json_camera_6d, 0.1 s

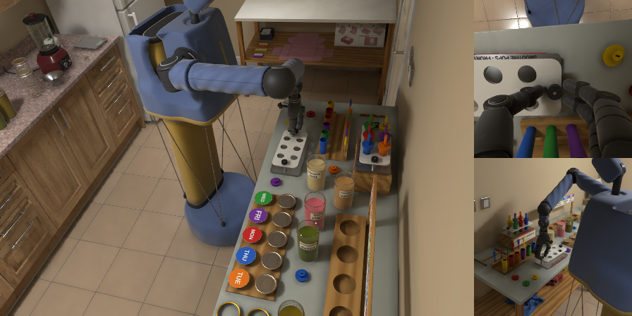R 298 -145 2048, 11 73 68, 40 -66 64, 34, tips 0 -28 176, 15 27 178, -15 29 178. Base. Camera 1397, -11 -73 -68
{"arm": {"position": [0.298, -0.145, 2.048], "rotation": [-0.911, -0.200, 0.360, 0.397, -0.659, 0.639], "gripper": 0.034, "thumb": [0.000, -0.028, 0.176], "index": [0.015, 0.027, 0.178], "middle": [-0.015, 0.029, 0.178]}, "base": [0.000, 0.000, 0.000]}

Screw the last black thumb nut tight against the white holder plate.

{"arm": {"position": [0.298, -0.146, 2.047], "rotation": [-0.911, -0.200, 0.360, 0.397, -0.659, 0.638], "gripper": 0.043, "thumb": [0.000, -0.037, 0.176], "index": [0.015, 0.031, 0.178], "middle": [-0.015, 0.031, 0.178]}, "base": [0.000, 0.000, 0.000]}
